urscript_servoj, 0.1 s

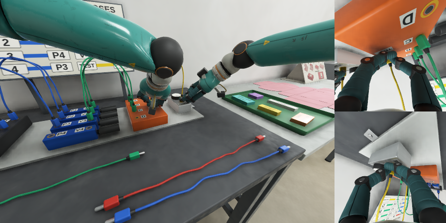R joints 75 41 -71 61 -69 39 28, 653 -71 63, 36 63 -69, -93 26 -24, 0, tips 0 -6 143, 12 -5 141, -12 14 147. L joints 87 27 -89 82 -142 80 173, 609 62 63, 67 24 -70, -5 96 28, 0, tips 0 7 143, 12 6 141, -12 -13 147. Torso joints 483. Base. Head 0 29. Camera 199 0 246, 88 0 -48, 0 -100 0
servoj([1.3010, 0.7175, -1.2342, 1.0716, -1.2068, 0.6744, 0.4882]) # right
rq_move(255) # right
set_thumb([0.000, -0.006, 0.143]) # right
set_index([0.012, -0.005, 0.141]) # right
set_middle([-0.012, 0.014, 0.147]) # right
servoj([1.5184, 0.4741, -1.5483, 1.4373, -2.4794, 1.3952, 3.0122]) # left
rq_move(255) # left
set_thumb([0.000, 0.007, 0.143]) # left
set_index([0.012, 0.006, 0.141]) # left
set_middle([-0.012, -0.013, 0.147]) # left
set_torso([0.483])
set_base([0.000, 0.000, 0.0000])
set_head([0.0014, 0.5000])

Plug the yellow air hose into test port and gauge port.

servoj([1.3094, 0.7236, -1.2420, 1.0826, -1.2152, 0.6749, 0.5031]) # right
set_thumb([0.000, 0.021, 0.125]) # right
set_index([0.012, -0.016, 0.134]) # right
set_middle([-0.012, -0.015, 0.132]) # right
servoj([1.5225, 0.4777, -1.5454, 1.4389, -2.4724, 1.3982, 3.0069]) # left
set_thumb([0.000, -0.021, 0.125]) # left
set_index([0.012, 0.018, 0.133]) # left
set_middle([-0.012, 0.016, 0.132]) # left
set_base([0.000, 0.000, -0.0001])
